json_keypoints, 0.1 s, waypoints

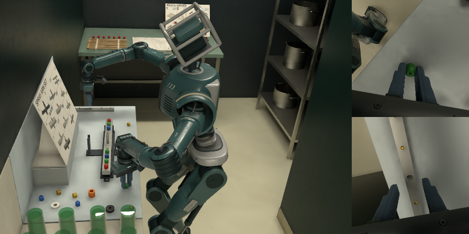R 503 -394 59, -1 0 -100, -1 100 0, 40. L 309 254 17, -1 0 -100, 86 50 -1, 17. Base. Camera 311 1460 1043, -13 -86 -50, -99 12 6
{"right": {"points": [504.9, -394.0, 178.8, 503.7, -424.3, 58.8, 502.8, -363.8, 58.9]}, "left": {"points": [310.1, 254.4, 136.7, 324.4, 263.7, 16.5, 292.8, 245.1, 16.9]}, "base": [0.0, 0.0, 0.000]}

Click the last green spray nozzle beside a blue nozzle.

{"right": {"points": [504.3, -393.2, 178.9, 504.1, -423.8, 59.0, 502.4, -363.4, 58.8]}, "left": {"points": [309.4, 249.8, 153.2, 316.8, 255.0, 33.1, 299.1, 244.7, 33.3]}, "base": [-0.6, -0.2, 0.000]}
